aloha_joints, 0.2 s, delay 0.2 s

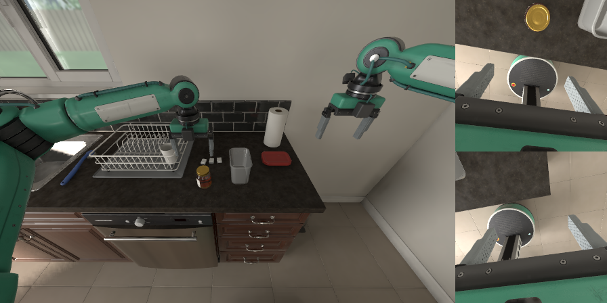R joints 130 56 -112 100 -67 98 -139, 549 -345 344, 0 0 -100, 0 -100 0, 110. L joints 103 34 -88 101 102 -96 69, 564 119 261, 0 0 -100, 0 -100 0, 110. Torso joints 702. Camera 142 -1 595, 79 0 -62, 0 -100 0
[1.791, 0.585, -1.544, 1.767, 1.778, -1.678, 1.196, 1.00, 2.264, 0.983, -1.958, 1.753, -1.173, 1.704, -2.418, 1.00, 0.702]

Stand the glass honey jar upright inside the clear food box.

[1.772, 0.590, -1.549, 1.776, 1.729, -1.653, 1.124, 0.82, 2.263, 0.982, -1.957, 1.751, -1.173, 1.704, -2.419, 1.00, 0.702]
